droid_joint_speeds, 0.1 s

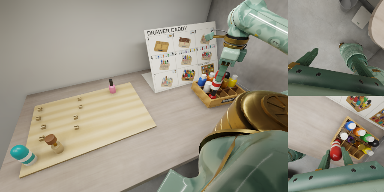R joints 105 125 -78 111 142 -132 27, 204 -606 985, 0 0 -100, 15 -99 0, 34. L joints 148 76 -121 134 144 -113 83, 362 317 997, 0 1 -100, -18 -98 -1, 110. Torso joints 244. Base. Head -52 42. Camera 159 -66 1285, 46 -58 -67, -78 -62 0

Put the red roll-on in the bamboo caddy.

[0.21, 0.08, -0.09, -0.44, -0.08, -0.22, -0.41, 1.00, -0.04, 0.00, -0.01, 0.01, -0.05, 0.04, -0.01, 0.00, 0.013, 0.000, 0.000, 0.00, 0.00, 0.00]
